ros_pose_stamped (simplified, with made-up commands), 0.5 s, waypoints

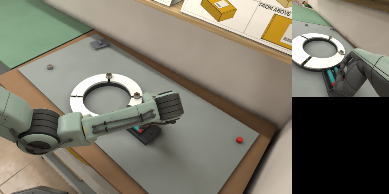R 576 -193 829, -15 18 -97, 76 65 0, 12, tips 23 34 129, 23 76 131, 8 54 76, -13 52 68. Base. Camera 168 -549 1510, 53 45 -72, 68 -73 5
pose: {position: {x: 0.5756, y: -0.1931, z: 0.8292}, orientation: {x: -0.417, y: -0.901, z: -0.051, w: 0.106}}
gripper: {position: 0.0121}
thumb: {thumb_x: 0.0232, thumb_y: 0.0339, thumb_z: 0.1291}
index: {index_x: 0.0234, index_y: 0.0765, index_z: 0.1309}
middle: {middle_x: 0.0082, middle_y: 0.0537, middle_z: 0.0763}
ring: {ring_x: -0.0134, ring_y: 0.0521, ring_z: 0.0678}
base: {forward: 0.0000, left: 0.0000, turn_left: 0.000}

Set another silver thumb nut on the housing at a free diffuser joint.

pose: {position: {x: 0.5453, y: -0.1665, z: 0.8290}, orientation: {x: -0.362, y: -0.924, z: -0.044, w: 0.114}}
gripper: {position: 0.0000}
thumb: {thumb_x: 0.0225, thumb_y: 0.0406, thumb_z: 0.1265}
index: {index_x: 0.0247, index_y: 0.0694, index_z: 0.1275}
middle: {middle_x: 0.0082, middle_y: 0.0532, middle_z: 0.0770}
ring: {ring_x: -0.0134, ring_y: 0.0522, ring_z: 0.0678}
base: {forward: 0.0002, left: 0.0000, turn_left: -0.001}
